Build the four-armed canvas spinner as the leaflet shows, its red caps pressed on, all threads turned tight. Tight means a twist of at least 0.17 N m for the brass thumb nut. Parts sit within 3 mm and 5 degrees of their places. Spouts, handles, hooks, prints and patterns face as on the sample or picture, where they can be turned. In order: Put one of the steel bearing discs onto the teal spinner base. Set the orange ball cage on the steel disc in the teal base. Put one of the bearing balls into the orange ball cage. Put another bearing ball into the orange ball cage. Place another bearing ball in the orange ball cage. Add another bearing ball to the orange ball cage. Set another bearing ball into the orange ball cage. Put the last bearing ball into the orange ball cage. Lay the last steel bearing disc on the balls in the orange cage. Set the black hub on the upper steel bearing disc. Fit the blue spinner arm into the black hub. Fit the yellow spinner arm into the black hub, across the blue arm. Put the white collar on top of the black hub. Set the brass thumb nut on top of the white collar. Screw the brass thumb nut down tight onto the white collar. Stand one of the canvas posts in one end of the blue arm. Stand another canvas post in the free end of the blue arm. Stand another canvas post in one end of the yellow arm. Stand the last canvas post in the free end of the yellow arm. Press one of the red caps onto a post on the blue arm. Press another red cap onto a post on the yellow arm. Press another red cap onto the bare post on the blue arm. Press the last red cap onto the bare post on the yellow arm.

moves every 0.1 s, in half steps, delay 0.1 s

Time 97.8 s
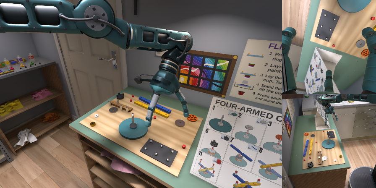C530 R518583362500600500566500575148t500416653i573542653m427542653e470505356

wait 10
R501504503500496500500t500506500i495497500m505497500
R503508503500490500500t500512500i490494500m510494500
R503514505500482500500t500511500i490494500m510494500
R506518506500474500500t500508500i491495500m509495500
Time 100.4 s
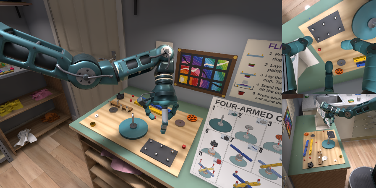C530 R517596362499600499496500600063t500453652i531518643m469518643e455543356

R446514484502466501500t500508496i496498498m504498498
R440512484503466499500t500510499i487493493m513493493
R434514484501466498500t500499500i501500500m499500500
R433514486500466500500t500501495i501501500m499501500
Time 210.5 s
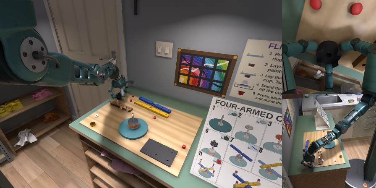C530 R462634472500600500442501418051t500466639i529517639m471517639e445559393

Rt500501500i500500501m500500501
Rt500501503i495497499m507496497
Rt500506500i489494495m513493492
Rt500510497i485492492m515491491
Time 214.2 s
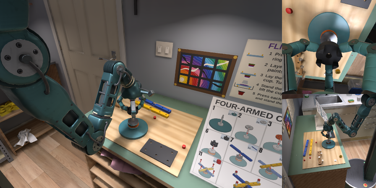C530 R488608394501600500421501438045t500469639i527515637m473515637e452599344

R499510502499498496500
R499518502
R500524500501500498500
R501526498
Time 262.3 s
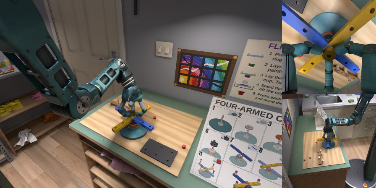C530 R488612394499600499408500540029t500477634i519511636m480512636e447559340

R500498500500396500500t500499501i502501500
R500498500500396500500t500499502i502501501m499500501
R500500500502394501500
R502500501503402499500
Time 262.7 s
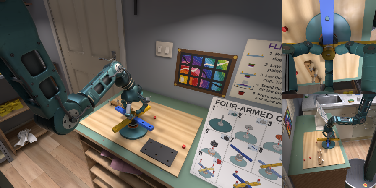C530 R488612394499600499407499463031t500476636i520512636m479512636e443562329

R503500499503438499500
hold
R500500500
R499500502500500500500
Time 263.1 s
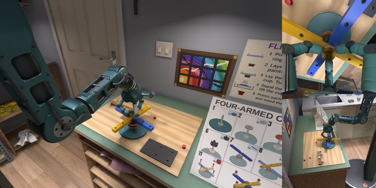C530 R488612394500600500434500425032t500476636i521512636m479512637e442562325

R500500500500502500500t500503500i498499500m503499500
R500500500500512500500t500505500i496498500m504497500
R501500498500528500500t500505500i496498500
R499500497500560500500t500499500i496497500m505497500
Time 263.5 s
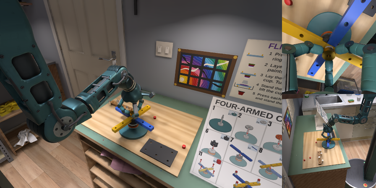C530 R488612394500600500432500427027t500479636i519511636m481511637e442562325

R498502499498588499500i496497500m500500499
R500502500498602499500t500502498i498499498m503498497
R502500501500606500500t500506497i496498496m505497496
R501500503500606500500t500507496i494496495m508495495
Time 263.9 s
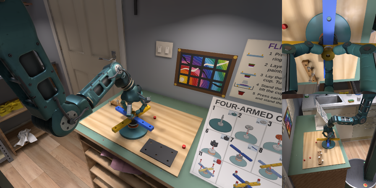C530 R488612394500600500403500476025t500478636i516509637m482510636e443562330

R501500503500606500500t500506497m508495495
R502498501500606500500m508495496
R502498501498598499500m507495496
R503498499498562499500m507495496
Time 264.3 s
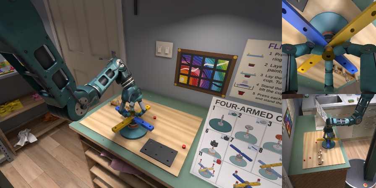C530 R488612394500600501415500552023t500480636i516509636m483510636e448559342

Rm507495495
hold
hold
R503498499t500503499i497498498m504497498
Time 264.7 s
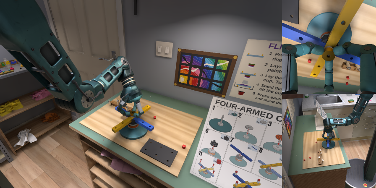C530 R488612394501600499432501574023t500480636i516509636m483510636e450557346

R503498499501494503500t500499500i499500500m501500500
R503498499501486503500i501500500m499500500
R503498499502474501500t500498500i501501500m499501500
R501500498502442501500t500498499i501501499m498501499
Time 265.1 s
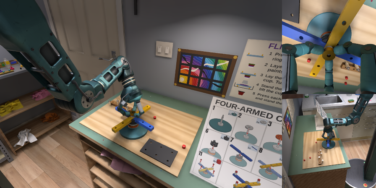C530 R488612394500600500429500571025t500479636i517510637m482511637e450557346

R500500500502410501500t500497500i502501499m498501499
R500500500500396500500t500498500
R498500499500394500500
R498500499500394500500i501501500
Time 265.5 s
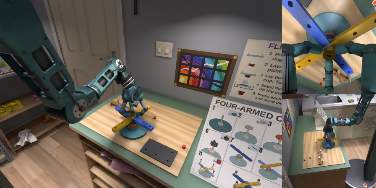C530 R488612394500600500402500521030t500476636i520511636m480512636e446560337

R501500498502394501500
R501500498502394501500
R500500500502402501500
R502500501503440499500
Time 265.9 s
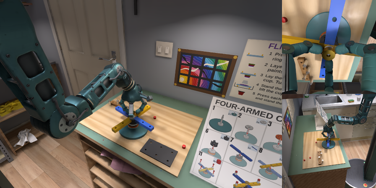C530 R488612394499600499416499445031t500476636i521512636m479512636e442562327

R503500499501478498500
Ri501500501m499500501
hold
R500500500500504500500t500503500i498499500m502499500
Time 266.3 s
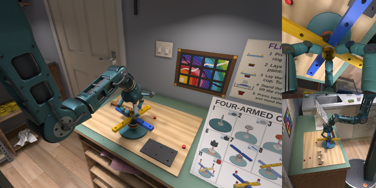C530 R488612394500600500434500425032t500476636i521512636m479512636e442562325

R500500500500512500500t500505500i496497500m504497500
R500500500500528500500
R500500500499560502500t500501500i496498500m504498500
R498500499499588502500t500498500i496497500m500500499
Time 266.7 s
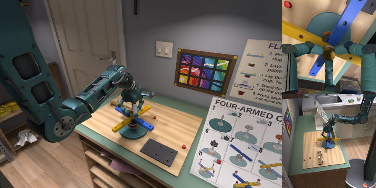C530 R488612394500600500430500429026t500479636i518511637m481511637e442562325

R500500500500602500500t500501499i498499498m503499498
R500500500499606497500t500504498i496498497m505497497
R501500503499606497500t500507497i494496495m509495495
R501500503500606500500
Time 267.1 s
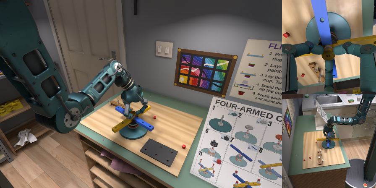C530 R488612394500600500400500496024t500479636i516509636m482511637e444561333

R502498501500606500500t500505497
R502498501500598500500
R502498501500562500500
R503498499
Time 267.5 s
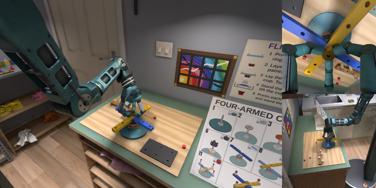C530 R488612394500600500425500566023t500480636i516509636m483510636e449558345

R503498499499504502500
hold
hold
R503498499502496501500t500503498i495497497m506496496
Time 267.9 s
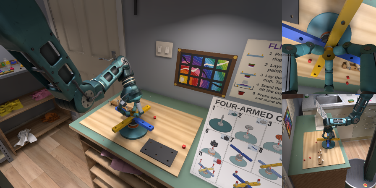C530 R488612394500600499433501574023t500480636i516509636m482510636e450557347

R502498501502492501500t500501499i498499499m502499499
R502500501502486501500t500499500i501500500m499500500
R503500499500474500500t500499500m499501500
R501500498499442502500t500498500i501501500m498501500
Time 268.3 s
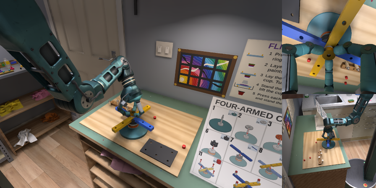C530 R488612394500600500429500571025t500479636i517510636m482510637e449557346

R500500500501412503500t500497500i502501500m498501500
R500500500502398501500i502501499m498501500
R501500498502394501500
R499500497500394500500i502501500
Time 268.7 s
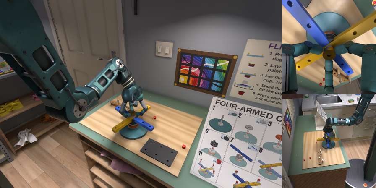C530 R488612394499600500402499521030t500476636i519511636m480512637e446560337

R500500500501394498500
R500500500502394501500
R500500500502402501500
R502500501503438499500
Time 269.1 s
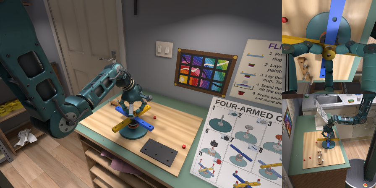C530 R488612394500600499411499454032t500476636i521512636m479512637e442562327

hold
hold
hold
R501500498500512500500t500505500i496498500m505497499
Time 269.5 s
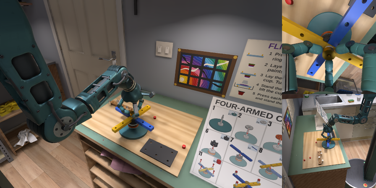C530 R488612394500600500434500425032t500476636i521512636m479512637e442562325

R501500498500528500500
R498500499498560499500t500504500i496498500m504497500
R500500500497588501500t500498500i496498500m499500500
R500500500500602500500t500499500i499500500m501499500
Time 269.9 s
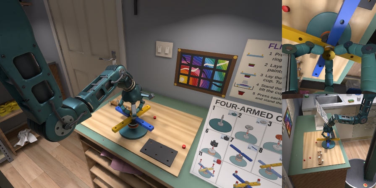C530 R488612394500600500419500442025t500479637i518510636m482510637e442562326

R500500500500606500500t500502498i497498498m504497497
R501500503500608500500t500505497i495497496m508495495
R501500503498606499500t500506497i493496495m509495495
R502500501498606499500
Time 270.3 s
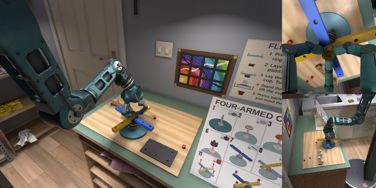C530 R488612394499600500401499515024t500479636i516509636m482510636e445561336

R502498501500598500500
R503498499500562500500
hold
R503498499499504502500
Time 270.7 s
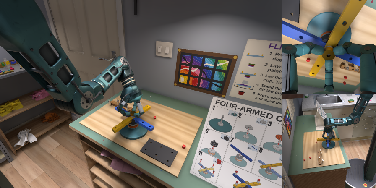C530 R488612394500600500431500572023t500480636i516510636m483510636e450557346

hold
hold
R503498499500496500500t500503498i495497497m506497496
R503500499502492501500t500501499i498499499m502499499
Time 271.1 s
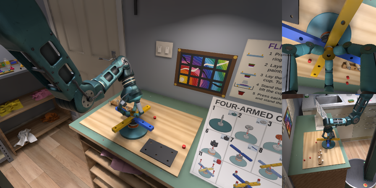C530 R488612394500600499433500574023t500480636i516509636m483510636e450557347

R503500499502486501500t500499500i501500500m499500500
R503500499502474501500t500499500
R500500500501442503500t500498500i501501500m498501500
R500500500499410502500t500497500i502501500m498501500
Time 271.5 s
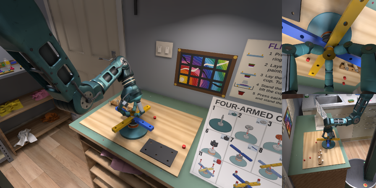C530 R488612394500600500428500569025t500479636i518510636m482511637e449558345

R500500500500396500500i502501499m498501500
R501500498502394501500
R499500497502394501500i501501500m499501500
R498500499503394499500
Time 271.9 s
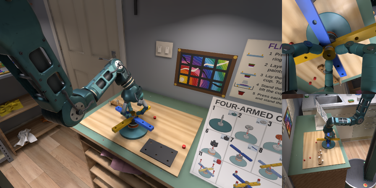C530 R488612394499600499400499502031t500476636i520512636m479512637e445561334

R500500500503396499500
R502500501502402501500
R502500501501438498500
R503500499501478498500
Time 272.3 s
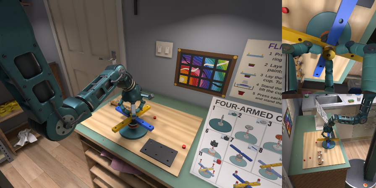C530 R488612394499600500421499438032t500476636i521512636m479512637e442562326

hold
R500500500
R500500500500502500500t500503500i498499500m503498499
R500500500500512500500t500505500i496498500m505497499
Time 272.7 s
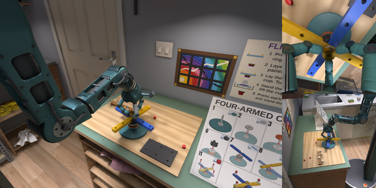C530 R488612394500600500434500425032t500476636i521512636m479512637e442562325

R500500500500528500500m505497500
R498500499499560502500t500504500i496498500m500500501
R498500499499588502500t500499500i499500500m501500499
R500502500498602499500t500501498i497498498m504498497
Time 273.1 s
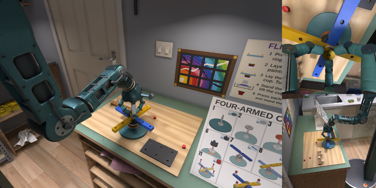C530 R488612394500600500423500436025t500479636i518510636m482511637e442562326

R500502500498606499500t500504497i495497496m507496495
R500500500500606500500t500505497i493496495m509495495
R502498501500606500500
R502498501498606499500
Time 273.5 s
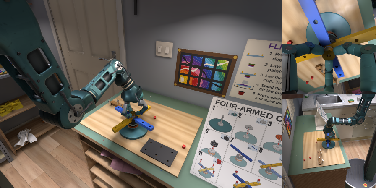C530 R488612394499600500400499506023t500480635i516509636m482510636e445561336

R502498501498598499500
R502498501500562500500
R503498499500524500500
hold
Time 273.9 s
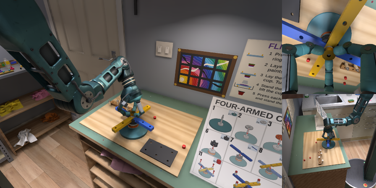C530 R488612394500600500431500572023t500480635i517510636m483510636e450557346

hold
R503498499501496503500t500503498i495497497m506496496
R502498501501492503500t500501499i498499499m502499499
R502498501502486501500t500499500i501500500m499500500
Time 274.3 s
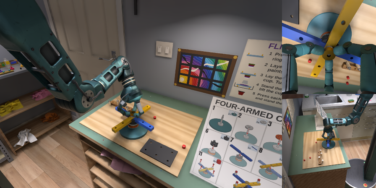C530 R488612394500600500432500574023t500480635i517510636m483510636e450557347

R500498500500474500500m499501500
R500500500500442500500t500498500i501501500m498501500
R500502500502410501500t500497500i502501500m498501500
R501500498502396501500i502501499
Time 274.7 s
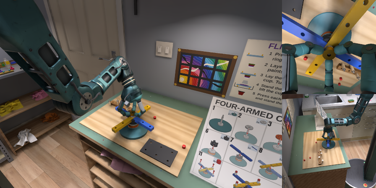C530 R488612394500600499417500556027t500478636i518511636m481511636e448558344

R501500498500394500500
R501500498500394500500i501501500m499501500
R500500500502394501500
R500500500502394501500t500499501
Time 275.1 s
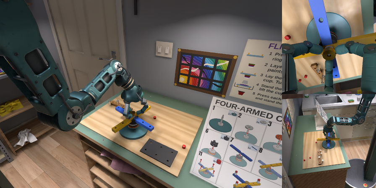C530 R488612394499600499402499482031t500476636i520512636m480512637e444562332

R500500500503404499500
R503500499503438499500
hold
R500500500
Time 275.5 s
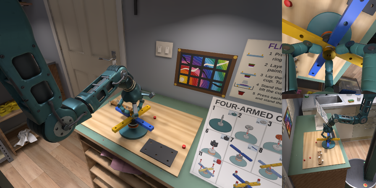C530 R488612394500600500433500426032t500475636i521512636m479512637e442562325

hold
R500500500498502499500t500503500i498499501m503498500
R500500500498512499500t500506500i496498501m505497500
R500500500500528500500
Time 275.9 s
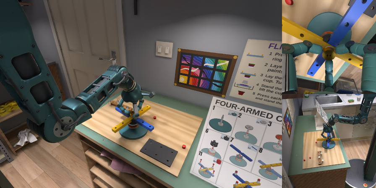C530 R488612394500600500434500425032t500475637i521512636m479512637e442562325

R499500497500560500500t500504500i495497500m501500500
R498500499500588500500t500499499i498499498m502499498
R500502500500602500500t500502498i496498497m505497497
R500500500500606500500t500505496i494497495m508495495
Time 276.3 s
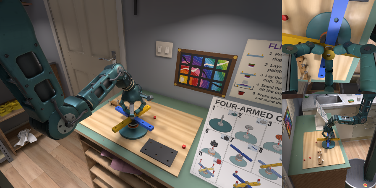C530 R488612394500600500409500458025t500479637i517510637m482511637e443562328

R500498500500606500500i493496496m509495495
R502500501498606499500
R502498501498606499500
R502498501500598500500
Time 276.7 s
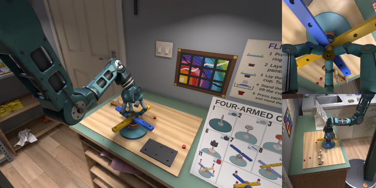C530 R488612394500600500406500534023t500480636i516509636m483510636e446560339

R503498499500562500500
hold
hold
hold
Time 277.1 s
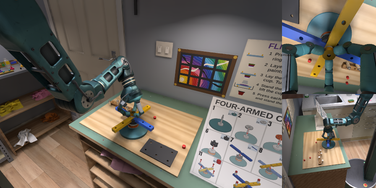C530 R488612394501600500432501574023t500480636i517510636m483510636e450557346

Rt500502499i496498498m504497498
R502498501501494503500t500499500i499500500m501500500
R502498501501486503500i501500500m499500500
R501500498502474501500t500498500i501501500m499501500
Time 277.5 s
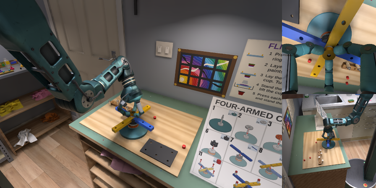C530 R488612394500600500432500573024t500480636i517510637m482510637e450557347

R501502498500442500500i501501499m498501499
R500500500500410500500t500497500i502501499m498501499
R498500499502396501500m498501499
R498500499502394501500t500499500
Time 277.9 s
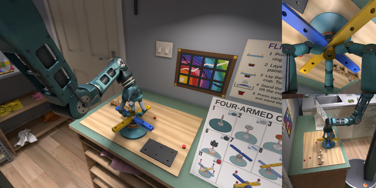C530 R488612394500600499408500540029t500477636i520511637m480511636e447559341

R501500498500394500500i501501500m499501500
R501500498500394500500
R500500500502396501500t500499500
R502500501503404499500
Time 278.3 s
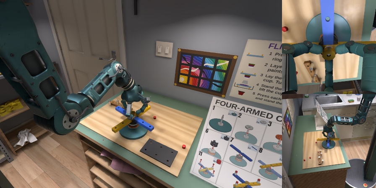C530 R488612394499600499407499463032t500476636i521512636m479512636e443562329

R502500501503440499500
R501500498501476498500
R501500498500496500500
R500500500
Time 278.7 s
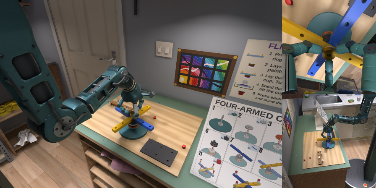C530 R488612394500600500434500425032t500475636i521512636m479512636e442562325

Rt500503501i498499500m502499501
R500500500500512500500t500505501i496498500m504498501
R500500500500528500500i496498500
R498500499500560500500t500504500i496497500m505497500
